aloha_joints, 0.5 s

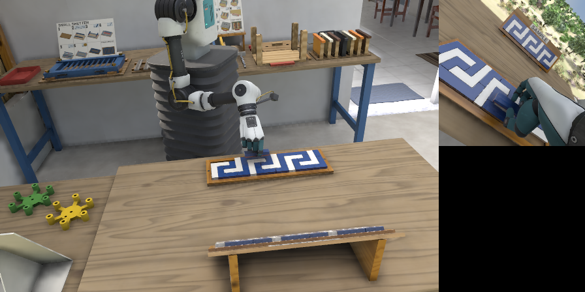R joints 0 8 105 -23 -84 56, 407 -356 872, 0 0 -100, 55 -83 0, 8, tips 18 30 107, 18 62 108, 7 45 63, -10 42 56, -22 41 51. Torso joints 423. Base. Camera 784 -1310 1536, -41 75 -52, 90 44 -8
[0.003, 0.147, 1.825, -0.393, -1.460, 0.984, 0.09, 0.018, 0.030, 0.107, 0.018, 0.062, 0.108, 0.007, 0.045, 0.063, -0.010, 0.042, 0.056, -0.022, 0.041, 0.051, 0.423, 0.000, 0.000, 0.000]

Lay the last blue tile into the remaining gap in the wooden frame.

[-0.403, 0.421, 2.094, -0.220, -1.421, 1.240, 0.00, 0.018, 0.042, 0.101, 0.020, 0.050, 0.101, 0.007, 0.045, 0.062, -0.011, 0.042, 0.056, -0.021, 0.041, 0.051, 0.423, 0.000, 0.000, 0.000]
